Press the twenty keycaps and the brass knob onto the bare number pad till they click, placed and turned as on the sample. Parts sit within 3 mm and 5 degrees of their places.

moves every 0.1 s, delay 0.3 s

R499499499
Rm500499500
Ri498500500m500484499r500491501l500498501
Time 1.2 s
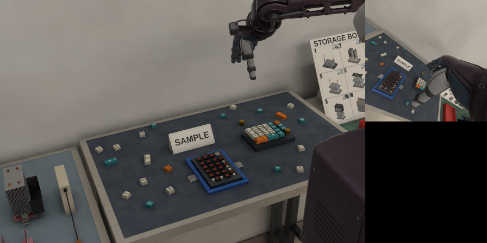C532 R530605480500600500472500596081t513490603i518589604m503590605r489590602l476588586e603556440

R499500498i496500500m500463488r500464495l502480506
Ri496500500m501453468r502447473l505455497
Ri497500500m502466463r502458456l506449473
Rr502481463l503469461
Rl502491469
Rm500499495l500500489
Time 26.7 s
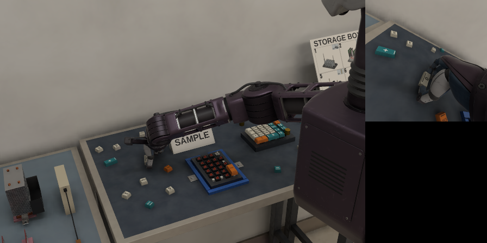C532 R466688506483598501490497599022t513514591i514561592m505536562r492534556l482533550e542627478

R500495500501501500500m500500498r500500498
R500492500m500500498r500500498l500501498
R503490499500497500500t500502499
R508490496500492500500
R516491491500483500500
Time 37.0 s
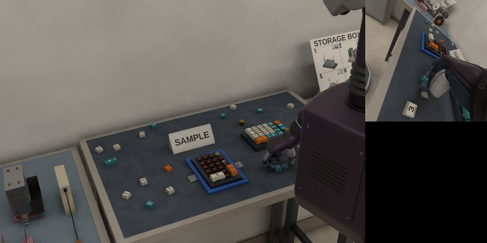C532 R557686490497600499400497501006t515525590i515551592m505537557r492534551l482533546e638610495

R444485514501483500500e444491523
R436483516500481500500e438491521
R439486514500483500500
R448492512500485500500
R465499507500489501500
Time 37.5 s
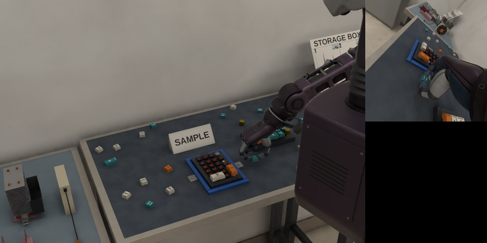C532 R538680495497600500402497481006t515525590i515551592m505537557r492535551l482534546e623606503

R481505503500494501500
R493506500
hold
hold
hold
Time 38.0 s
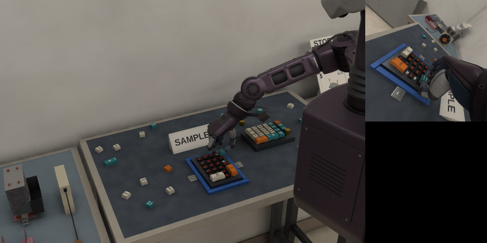C532 R518679500498600498407497462006t515525590i515551592m505537557r492535551l482534546e601609507

R500500499
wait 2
R500502499
R501504499
R501505499
R500505499
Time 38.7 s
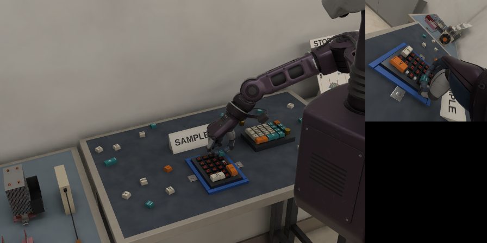C532 R518679500497600499407497463006t515525590i515551592m505537557r492535551l482534546e600609507

R500504499
hold
hold
R500499499
hold
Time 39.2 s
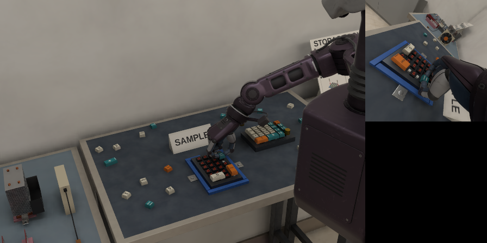C532 R519682500497600499407497463006t515525590i515551592m505537557r492535551l482534546e600611507

hold
R500500499t500501500i500498499
Rt500501500i500499500
Rt500498500i500502500
R500499499t500497500i500503500
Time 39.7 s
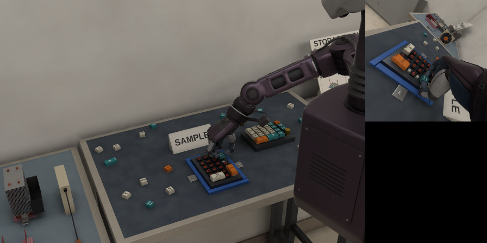C532 R519682500497600499407497463006t515525590i515551592m505537557r492535551l482534546e600611507

R500491499t500497500
R501484499500501499500t500499500i500503500m500500501r500500501l500500501
R505486502503500494500t500501500m500500503r500500502
R510494504505500488500i499501500m500500504r500499502l501499502e492480501
R510498505505500488500m500500504r500499502l501499502e491483501
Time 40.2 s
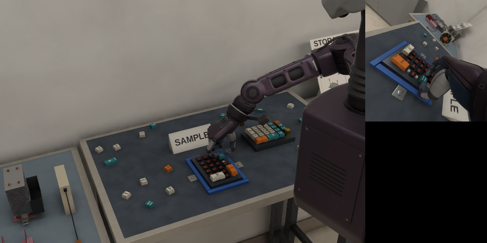C532 R519680500497600499407497463011t515522591i515554592m505537557r492535551l482534546e600611507

R507499503504500491500r500500502l500499502e493488500
R503500501r500500502e497496500
Rl500500501e500499500
hold
hold
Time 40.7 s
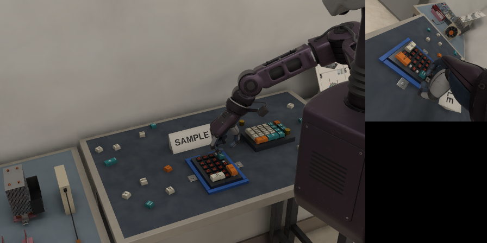C532 R523678502512599505408513463010t514523590i514555592m505536562r492534554l482532549e598603507

hold
hold
hold
R500499498
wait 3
R500505499
R500510499
R500514499500500499500
R499514499
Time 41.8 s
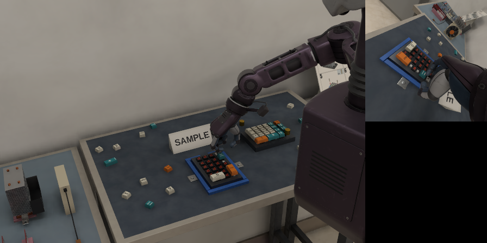C532 R523677502513599505408514463010t514523590i514555592m505536562r492534555l482533550e598603507

R501513499
R502509500i499504503
R503499500i499505505
R503490500i499506506e503491501
R501490499500500499500i499505505e503492500
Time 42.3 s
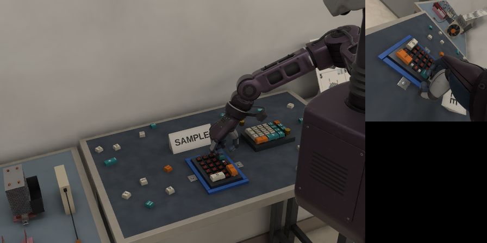C532 R522681502512599505408513463008t514523590i515552588m505536562r492534555l482533550e597606507

R499493498i499502501e501495500
Ri500499498e501499500
Ri500498498
hold
R499495498t499493501i499505500
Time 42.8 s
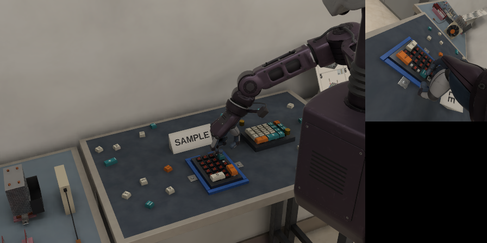C532 R523678502513599505408514463011t515523590i514558594m505536562r492534555l482533550e598604507

R496488497
R488485490500498502500t499495500
R476487480499496503500e482493499
R464491471498494504500
R454495464498493505500
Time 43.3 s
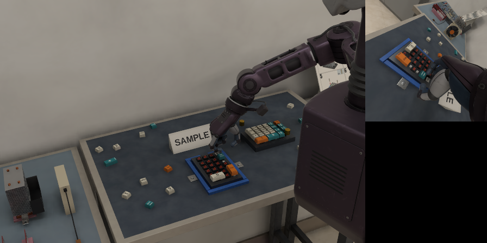C532 R523676502513599505408514463017t514518591i514560592m505536562r492534555l482533550e597602507

R449498460497492506500
R447501458497491506500e453510491
R450505460497492506500
R454513464497493506500
R465522472498494505500
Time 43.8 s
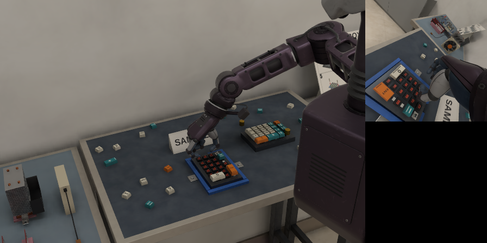C532 R504672488506600503412506454019t513517591i514562592m505536562r492534555l482533550e582603505

R478527482499496503500
R489525491
R496518496500500501500
R499510499500500501500
hold
